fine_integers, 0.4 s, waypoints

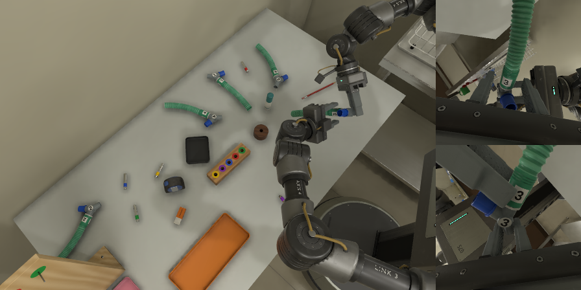R 372 -211 248, -56 64 -53, 15 -55 -82, 19. L 435 -190 229, -53 -79 -31, 43 -57 71, 48. Base. Camera 587 401 1076, 16 -38 -91, -93 -37 -1
37198,-21077,24772,-21204,-5103,5721,1899,43471,-18969,22924,19884,1419,-8830,4832,0,0,0

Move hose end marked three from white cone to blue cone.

37195,-21051,24789,-21204,-5104,5715,0,42442,-20398,22334,19877,1445,-8804,4872,0,-1,1
